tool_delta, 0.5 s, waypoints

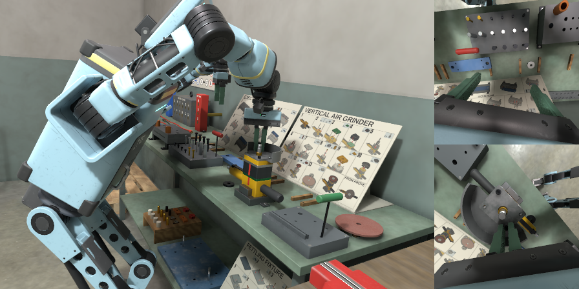R 150 247 998, 0 100 -2, -100 0 7, 9. L 19 152 1435, 2 100 1, -18 0 98, 106. Base. Camera 407, 2 24 97, 100 -7 0

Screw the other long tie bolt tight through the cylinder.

R501500499501500452515 L500499500 B500500500
